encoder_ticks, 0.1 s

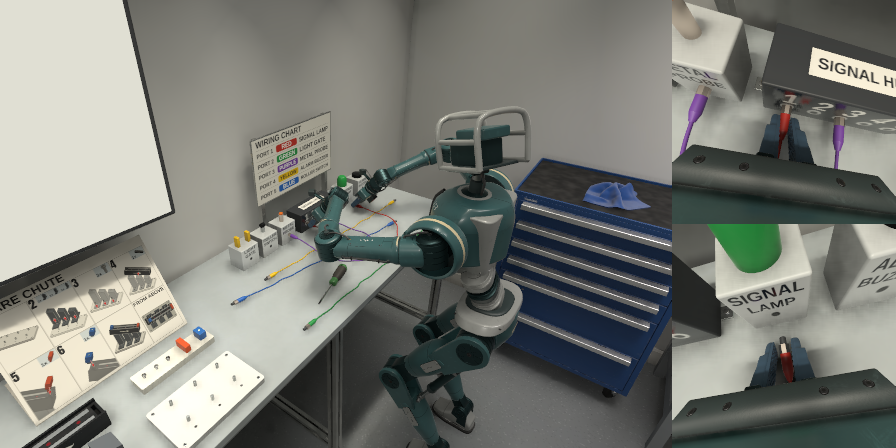R joints 102 43 -120 95 -121 47 70, 617 -229 876, 63 1 -78, 0 -100 -1, 21. L joints 79 20 -81 83 -135 76 66, 629 60 904, 62 0 -79, 1 -100 1, 13. Torso joints 329. Base. Camera -317 1163 1774, 51 -69 -52, -80 -60 0
3212,2534,686,3127,669,2584,2843,21,2946,2273,1127,2994,509,2917,2797,13,329,0,0,2048

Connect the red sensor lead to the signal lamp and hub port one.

3218,2541,687,3141,668,2591,2846,21,2944,2272,1127,2990,506,2909,2794,0,329,0,0,2048
